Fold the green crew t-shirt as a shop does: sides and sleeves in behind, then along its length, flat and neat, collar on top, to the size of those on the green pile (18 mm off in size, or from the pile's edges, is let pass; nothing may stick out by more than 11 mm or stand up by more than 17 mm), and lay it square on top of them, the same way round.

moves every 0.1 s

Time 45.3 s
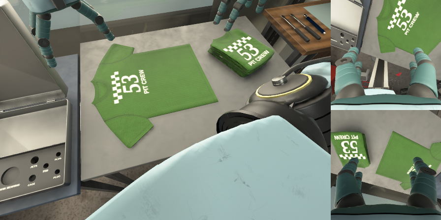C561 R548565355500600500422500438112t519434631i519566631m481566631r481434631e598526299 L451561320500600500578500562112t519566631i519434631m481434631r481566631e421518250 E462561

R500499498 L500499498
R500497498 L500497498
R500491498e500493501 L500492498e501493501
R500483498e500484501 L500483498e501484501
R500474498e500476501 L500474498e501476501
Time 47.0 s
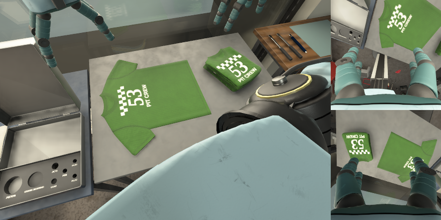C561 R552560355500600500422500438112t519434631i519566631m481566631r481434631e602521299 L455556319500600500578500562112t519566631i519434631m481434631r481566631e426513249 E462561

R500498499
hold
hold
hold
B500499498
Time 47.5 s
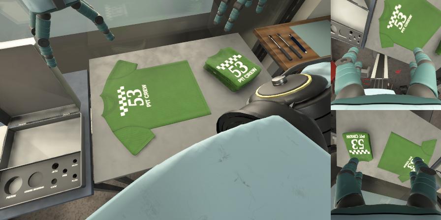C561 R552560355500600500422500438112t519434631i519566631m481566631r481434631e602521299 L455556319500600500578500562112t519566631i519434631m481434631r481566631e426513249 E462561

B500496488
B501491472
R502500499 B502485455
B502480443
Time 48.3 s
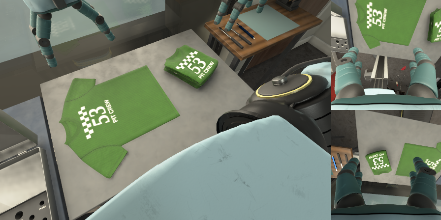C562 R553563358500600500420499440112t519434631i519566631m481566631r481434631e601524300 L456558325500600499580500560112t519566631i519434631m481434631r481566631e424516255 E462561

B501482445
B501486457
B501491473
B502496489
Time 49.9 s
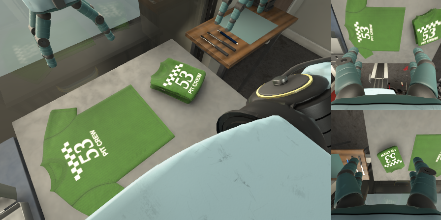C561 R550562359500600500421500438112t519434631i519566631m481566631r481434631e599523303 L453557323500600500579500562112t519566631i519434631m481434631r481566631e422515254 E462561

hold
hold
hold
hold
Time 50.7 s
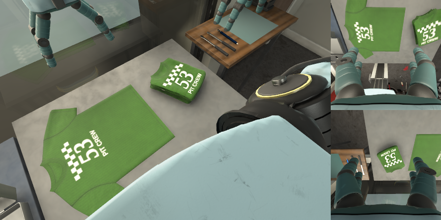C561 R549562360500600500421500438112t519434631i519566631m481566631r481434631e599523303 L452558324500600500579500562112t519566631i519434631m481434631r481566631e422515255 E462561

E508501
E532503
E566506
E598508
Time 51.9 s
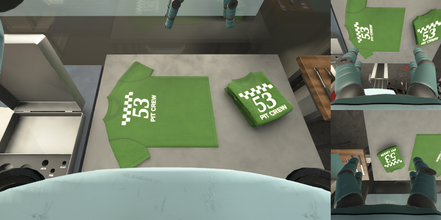C564 R617561303500600500400500500112t519434631i519566631m481566631r481434631e622522228 L519556335500600500600500500112t519566631i519434631m481434631r481566631e452514299 E500564

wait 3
L501500497499500498500
L507502494497499494500
L515504490494497488500e495504503
L525505485490495481500e491505504
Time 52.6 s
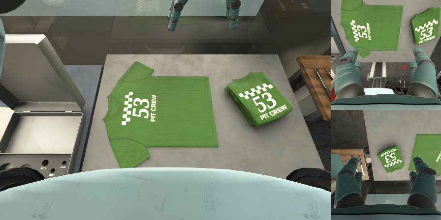C564 R617561303500600500400500500112t519434631i519566631m481566631r481434631e622522228 L521557334505600497600495501112t519566631i519434631m481434631r481566631e452515299 E500564

L534503479486491474500e486507506
L542497474480487467500e482510507
L548487470474482461500e477512508
L550474470467476457500e473516509
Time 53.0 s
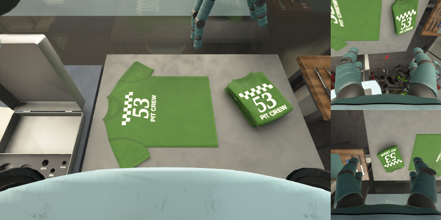C564 R617561303500600500400500500112t519434631i519566631m481566631r481434631e622522228 L535557326538591481592465517112t519566631i519434631m481434631r481566631e446517301 E500564

L549459475459470455500e470519510
L542446486450464454500e466522509
L531436504441458455500e464524508
L516436525433452458500e461527506
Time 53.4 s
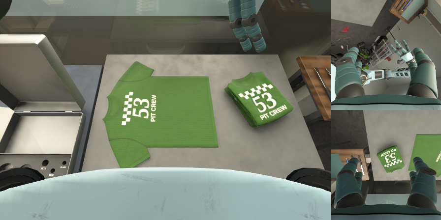C564 R617561303500600500400500500112t519434631i519566631m481566631r481434631e622522228 L551541320583546470553449568112t519566631i519434631m481434631r481566631e436522304 E500564

L497445548425448463500e460529504
L478466568419446468500e459531501
L459496580414445474500
L442531582411444480500
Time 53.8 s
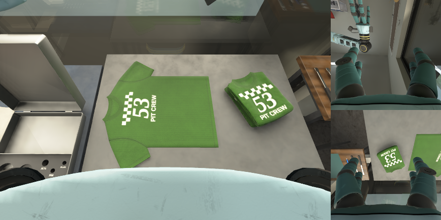C564 R617561303500600500400500500112t519434631i519566631m481566631r481434631e622522228 L549526340600498509491519598112t519566631i519434631m481434631r481566631e423531304 E500564

L427565574410443486500e460531492
L413593557411443492500e461530489
L402612534414444498500e462530486
L395619508418445503500e463527483
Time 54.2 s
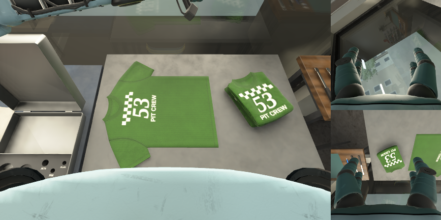C564 R617561303500600500400500500112t519434631i519566631m481566631r481434631e622522228 L523551362577524560458588519112t519566631i519434631m481434631r481566631e410540301 E500564

L392616483424447508500e465523480
L393604462430450511500e468519480
L398589446437454514500e473515480
L406570437444458516500e477513481
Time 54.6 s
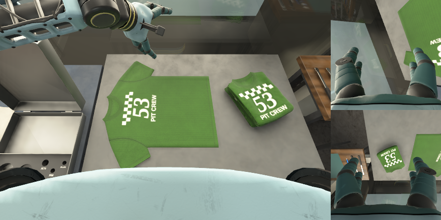C564 R618561303500600500400500500112t519434631i519566631m481566631r481434631e622522228 L489587355538577551467563430112t519566631i519434631m481434631r481566631e399547294 E500564

L417553434452464517500e480510482
L430537437459471517500e483509484
L443524444466477516500e488506488
L456515454473483513500e492506491
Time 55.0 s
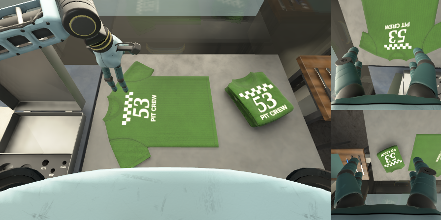C564 R618561303500600500400500500112t519434631i519566631m481566631r481434631e622522228 L464602334510598517490518402112t519566631i519434631m481434631r481566631e392551288 E500564

L469508466481488510500
L481504479489493507500
hold
L496500495
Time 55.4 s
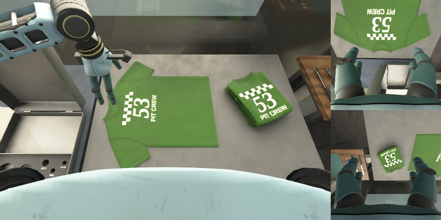C564 R618561303500600500400500500112t519434631i519566631m481566631r481434631e622522228 L456604325500600501500501400112t519566631i519434631m481434631r481566631e390552286 E500564

hold
L499500498499500500500
hold
L499500499
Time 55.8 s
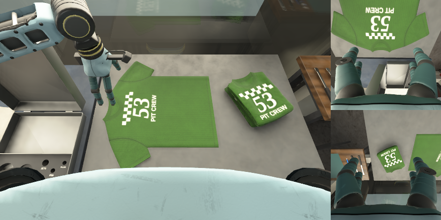C564 R618561303500600500400500500112t519434631i519566631m481566631r481434631e622522228 L456604325500600500500500400112t519566631i519434631m481434631r481566631e390552286 E500564

R499501499500502500500
R498507501500506502500e503507503
R497515504500513504500e507515506
R494526509500521506500e510524511
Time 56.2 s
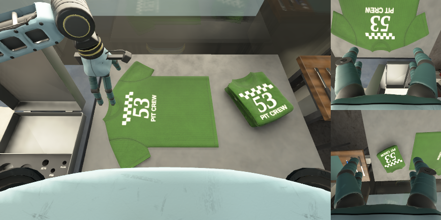C564 R617563304498600500400498506112t519434631i519566631m481566631r481434631e623523229 L456604325500600500500500400112t519566631i519434631m481434631r481566631e390552286 E500564

R489536515499528508500e512532516
R482545521497535509500e513540524
R471550526495539509500e512545532
R459552532492542508500e509547541
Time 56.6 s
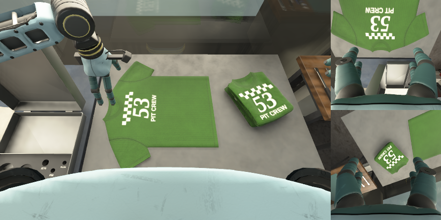C564 R613576310488599499409490541112t519434631i519566631m481566631r481434631e627535235 L456604325500600500500500400112t519566631i519434631m481434631r481566631e390552286 E500564

R447552536491544506500
R436549538490544503500e497542556 Le500501501
R427543538490543500500e491535560 Le501501501
R422536535492540497500e485526563
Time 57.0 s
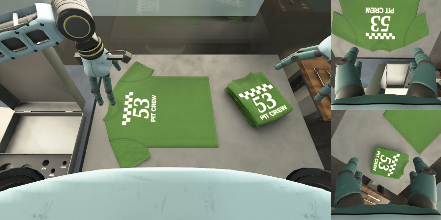C564 R594593322482598495440493579112t519434631i519566631m481566631r481434631e627550252 L456605325500600500500500400112t519566631i519434631m481434631r481566631e390552286 E500564

R421529531494537493500e479518564
R425522526497534490500e476509560
R433516520499531489500e475501553
R443511515501527489500e474495547
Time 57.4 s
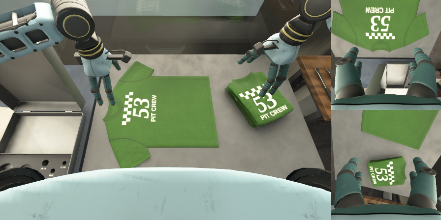C564 R570602331490599495475503597112t519434631i519566631m481566631r481434631e620554272 L456604325500600500500500400112t519566631i519434631m481434631r481566631e390552286 E500564

R454508511503523490500e477494537
R466505507504517492500e481493528
R477503504504512495500e487495518
hold
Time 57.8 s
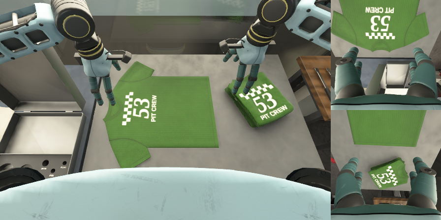C564 R558604335499600499497501600112t519434631i519566631m481566631r481434631e613552282 L456605325500600500500500400112t519566631i519434631m481434631r481566631e391552285 E500564

R495500500501503499500
hold
hold
hold
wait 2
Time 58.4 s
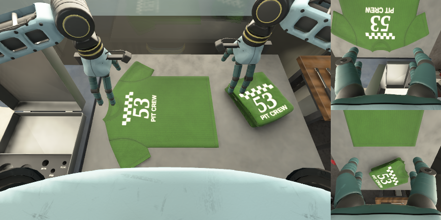C564 R556604335500600500499500600112t519434631i519566631m481566631r481434631e612551283 L456604325500600500500500400112t519566631i519434631m481434631r481566631e390552286 E500564

hold
R500499498
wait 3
R498503501t500508500i500492500m500492500r500508500 L499503501t500492500i500508500m500508500r500492500
R497506504501500500500t500512500i500488500m500488500r500512500 L498506504t500488500i500512500m500512500r500488500
R496511507t500511500i500489500m500489500r500511500 L497511508t500489500i500511500m500511500r500489500
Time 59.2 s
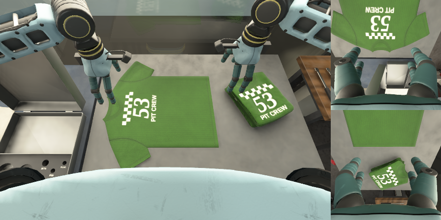C564 R556605336500600500499500600101t519442632i519559632m481559632r481441632e612552284 L456605325500600500500500400102t519559631i519440632m481441632r481560632e391553286 E500564

R495515509t500511499i500489499m500490499r500511499 L495514511t500489500i500511500m500511500r500489500
R495520511t500511500i500489500m500489500r500511500 L494519515t500489500i500511500m500511500r500489500e503503503
R494523513t500511500i500489500m500489500r500511500 L493522519501500500500t500489500i500511500m500511500r500489500
R494526516t500512500i500488500m500488500r500512500 L492526522t500489500i500511500m500511500r500489500
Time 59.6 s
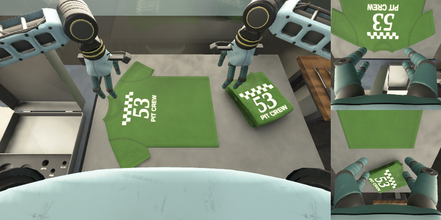C564 R554611339500600500499500600074t519456631i519546631m481546631r481454631e610554286 L454611330500600499500499400075t519545631i519454631m481454631r481547631e391554286 E500564

R494529517t500512500i500489500m500489500r500511500 L491529525t500489500i500511500m500511500r500489500
R493531518t500512500i500489500m500489500r500511500 L491532527t500489500i500511500m500511500r500489500
R493533518t500506500i500488500m500488500r500512500 L490533528t500489500i500511500m500511500r500489500
R493534519t500505500i500495500m500495500r500505500 L490534528t500495500i500510500m500510500r500490500
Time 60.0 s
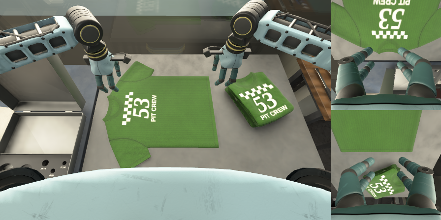C564 R552621345500600500499500600048t519469631i519533631m481533631r481467631e605558290 L451621339500600499500499400049t519531631i519466632m481466632r481534632e394557289 E500564

R494535518t500504500i500495500m500495500r500505500 L490534528t500496500i500505500m500505500r500495500
R494534517t500504499i500494499m500494499r500506499e480511513 L491534527t500496499i500504499m500504499r500496499
R494533516t500511498i500482496m500482496r500518496 L491534526t500491498i500511497m500511497r500489497
R495531515t500501500i500499500m500498500r500501500 L492532523t500500499i500501500m500501500r500498500
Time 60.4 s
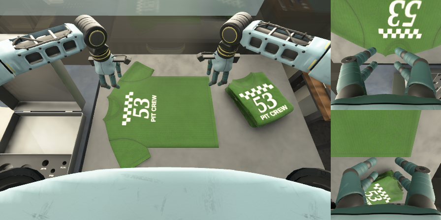C564 R550632351500600500500500600032t519475630i519524630m481524630r481476630e599562294 L448632348500600499500499400034t519524631i519474631m481474631r481526631e399562291 E500564

R496530513t500497501 L493531520t500503500
R497528510t500495501i500507501r500493501 L495528516t500504501r500504501
R498525507 L496525512i500498500m500498500
R498522504 L497522508
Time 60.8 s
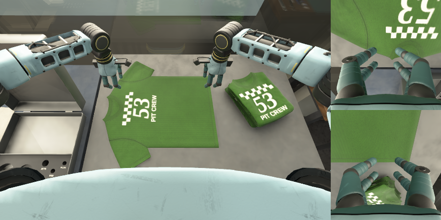C564 R549642355500600500499500600037t519473631i519527631m481526631r481473631e594566296 L446642354500600499500499400038t519527631i519473631m481473631r481527631e404566294 E500564

R498520503 L499520505
R499518502 L499518503
R500517501 L499517502
R500516501 L499516502
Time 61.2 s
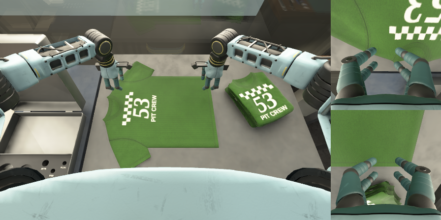C564 R548648357500600500499500600038t519473631i519527631m481527631r481473631e591569297 L446649356500600500500500400038t519527631i519473631m481473631r481527631e406569295 E500564

R500516500 L499516501e508504503
R500515500 L500514501
R500513500 L500513501
R500512500 L500512501
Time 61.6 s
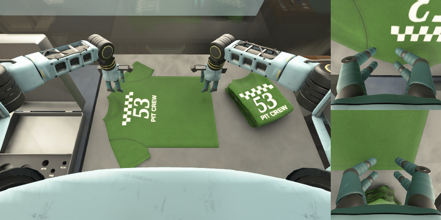C564 R548654357500600500499500600038t519473631i519527631m481527631r481473631e589572297 L446654357500600500500500400038t519527631i519473631m481473631r481527631e409570295 E500564

R500511500 L500511500
hold
R500503499
hold
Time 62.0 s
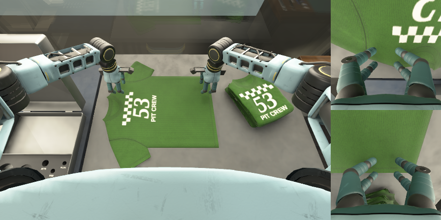C564 R548657357500600500499500600038t519473631i519527631m481527631r481473631e587573297 L445657357500600500500500400038t519527631i519473631m481473631r481527631e410572295 E500564

hold
hold
hold
hold
L500499498
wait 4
R500501499 L500500499
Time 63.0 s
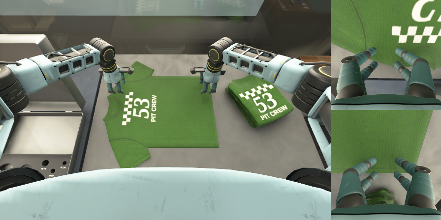C564 R548657357500600500499500600038t519473631i519527631m481527631r481473631e587573297 L445657357500600500500500400038t519527631i519473631m481473631r481527631e410572295 E500564

R500502499 L500501499
R500503499 L500502499
R500503499 L500503498
L500503498
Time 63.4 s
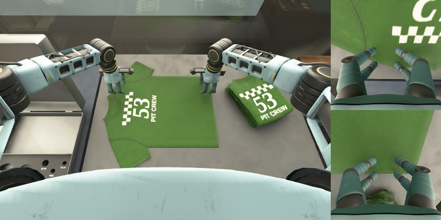C564 R548658358500600500500500600038t519473631i519527631m481527631r481473631e587574297 L445658357500600500500500400038t519527631i519473631m481473631r481527631e410572295 E500564

R500502499 L500503499
R500503499 L500502499
R500503498 L500502499
R500503498 L500502499
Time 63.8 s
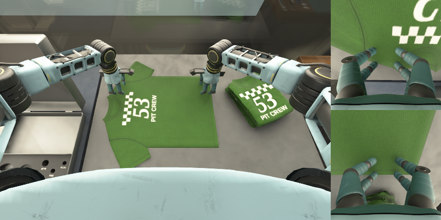C564 R548659357500600500499500600038t519473631i519527631m481527631r481473631e586574297 L445659357500600500500500400038t519527631i519473631m481473631r481527631e410573295 E500564

R500503498 L500503499
R500503499 L500503499
R500503499 L500503499
R500502499
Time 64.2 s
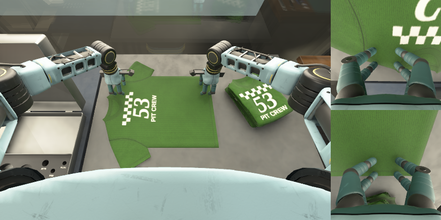C564 R548660357500600500499500600038t519473631i519527631m481527631r481473631e586575297 L445660357500600500500500400038t519527631i519473631m481473631r481527631e411573295 E500564

R500502499 L501502499
R500502499 L501503498
R500503499 L500503498
Rm500501500 L500503499
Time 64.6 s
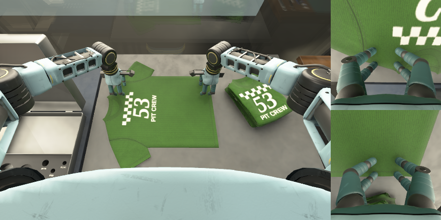C564 R548660358500600500499500600038t519473631i519527631m481526631r481473631e585575297 L446661357500600500500500400038t519527631i519472631m481473631r481527631e411574296 E500564

Rt500501500m500499500 L500504499t500499500i500501500m500501500r500499500
Rt500507498i500490498m500490497r500510498 Lt500493499i500511498m500511498r500489498
Rt500513497i500481495m500480494r500519495 L500503499t500487496i500520494m500520494r500480494
Rt500516495i500476492m500476491r500524492 L499502500t500483494i500525491m500524491r500475491
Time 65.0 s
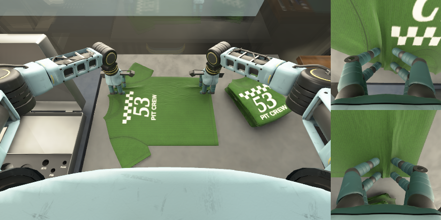C564 R548661358500600500499500600017t519482629i519516628m481514628r481484628e585575298 L446661357500600500500500400016t519518629i519485628m481485628r481514628e412574296 E500564

Rt500510498i500486496m500485496r500514496 Lt500490498i500514496m500514496r500486496
Rt500504500i500496500m500496500r500504500 L500500499t500497501i500503501m500503501r500497501
R501500498t500500502i500502503m500500502r500500502 L500500498t500501502i500497503m500499502r500501502
Rt500499501i500503502m500502502r500499501 Lt500501502i500496503m500498502r500501502
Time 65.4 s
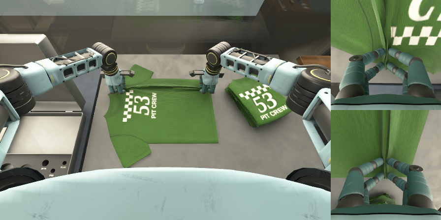C564 R548661358500600500499500600006t519488629i519510628m481509628r481489628e585575297 L445661357500600500500500400005t519512628i519491628m481490628r481510628e412574296 E500564

Rt500499501i500503502m500502502r500499501 L500502499m500498502r500502502
R500502499t500498502i500503502m500502502r500498502 Lt500502502i500496502m500497502r500503502
Ri500504502m500503502r500497502
R500503499
Lm500498501
R500503499t500496501i500504501m500504501r500496501 Lt500504501i500496501m500496501r500505501
Rt500492501i500508501m500509501r500492501 Lt500508502i500492502m500492502r500509502
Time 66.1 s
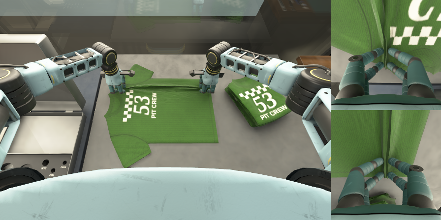C564 R548661358500600501500499600010t519487630i519513629m481512629r481487629e585576298 L446661357500600500500500400009t518512630i519488629m481487630r481511629e412574296 E500564

R500502499t500490502i500510502m500511502r500490502 L500502499t500511502i500489502m500490502r500512502
Rt500490501i500509501m500511501r500490501 Li500490502m500490502r500511502
Rt500492501i500508501m500509501r500491501 Lt500509501i500491501m500491501r500511501
Rt500493501i500507501m500508501r500492501 Lt500507501i500493501m500492501r500509502
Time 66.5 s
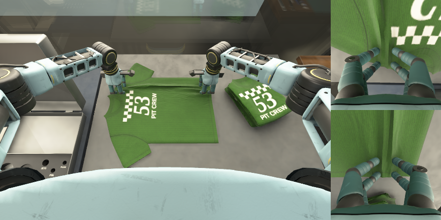C564 R548661358500600501500499600027t519478631i519522630m481522630r481479630e585575298 L446661358500600500500500400026t518521631i519479631m481479631r481521630e412574296 E500564

Lt500506501i500494501r500508501
Rt500497501i500503501m500503501r500497501 Lt500502500i500498500m500499500r500503501
R501502499t500508498i500487497m500487497r500513497 L499502498t500493498i500511497m500512497r500490498
Rt500519493i500472489m500472489r500528489 Lt500483495i500525492m500525491r500476492
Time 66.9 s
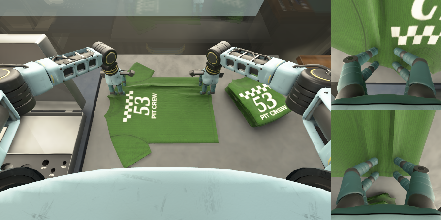C564 R548661358500600500499500600029t519477631i519523631m481523630r481478630e585575298 L446661357500600500500500400029t518523630i519477630m481478631r481523631e412574296 E500564

Rt500527488i500461479m500461479r500539479 L499502499t500476490i500535483m500535482r500466483
R500501499t500519492i500473485m500473486r500527486 Lt500481492m500528485r500472485
R500500499t500510497i500485494m500484493r500516493 L500500499t500490497i500513494m500516493r500484493
Rt500505500i500493498m500491497r500509497 L500501498t500495499i500507498m500509497r500491497
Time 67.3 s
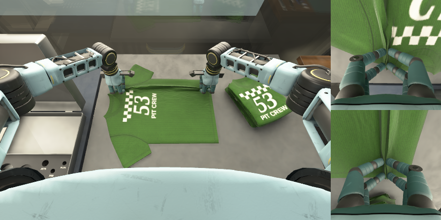C564 R548661357500600500499500600002t519489627i519507626m481509627r481491627e585575297 L445661357500600500500500400001t519511627i519493626m481492627r481509627e412574295 E500564

R500501499t500502501i500496500m500494499r500505499 Lt500498501i500503500m500505499r500495499
R500502499t500501501i500498500m500497500r500503500 Lt500500501i500501501m500502500r500497500
Rt500500501i500500501m500499501r500501501 L500502499t500501501i500499501m500500501r500500501
Rt500499501i500501501m500500501r500500501 Lt500501501i500498501m500499501r500501501
Ri500502501m500501501r500499501 Lt500502502i500497502m500499502r500502502
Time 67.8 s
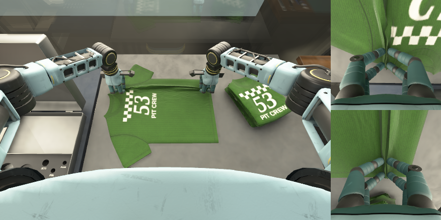C564 R548661358500600501500499600005t519489629i519510629m481510629r481490629e585576298 L445661357500600500500500400004t519511629i519490629m481490629r481510629e412574296 E500564

Rm500501501r500499501 Li500497502m500498502
Rt500498501i500503501m500503501r500497501 Lt500503502i500496502m500497502r500504502
Rt500495502i500505502m500505502r500495502 Lt500505502i500494502m500495502r500506502
Rt500494502i500507502m500507502r500493502 Lt500506502i500493502m500493502r500507502
R500503499t500494502i500507502m500507502r500493502 L500503499t500507501m500493501r500507501
R500503499t500494502i500507502m500507502r500493502 L500503499t500507501i500494501m500493501r500507501
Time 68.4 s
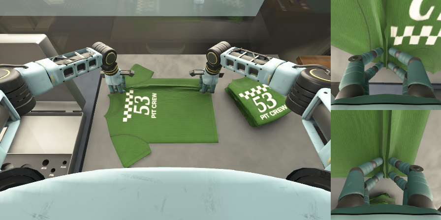C564 R548661358500600501500499600012t519486630i519514630m481514630r481486630e585576298 L445661358500600500500500400012t518514630i519486630m481486630r481514630e412574296 E500564

Rr500494502 L500503499t500506501i500494501m500494501r500507502
R500503499t500495501i500505501m500505501r500494501 Li500494501m500495501r500506502
Rt500498501i500502501m500502501r500498501 Lt500502501i500497501m500497501r500504501
R501502498t500504499i500493498m500494498r500506498 L500502499t500493498i500512496m500512496r500490496
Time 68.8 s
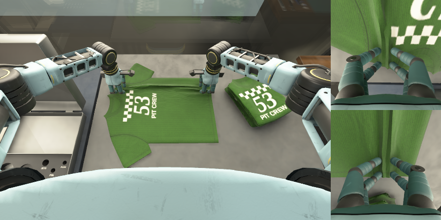C564 R548661358500600501500499600018t519483631i519517631m481517631r481483631e585575298 L446661358500600500500500400019t518518631i519482631m481482631r481517630e412574296 E500564

Rt500510497i500485495m500485495r500515495 Lt500484494i500525489m500525489r500476490
Rt500515494i500478490m500478490r500522490 Lt500477489i500534480m500534480r500467481
R500502499t500514494i500479490m500479490r500521490 L500501499i500525485m500526484r500474484
Ri500483491m500482491r500518491 Lt500485493i500522487m500524486r500476486
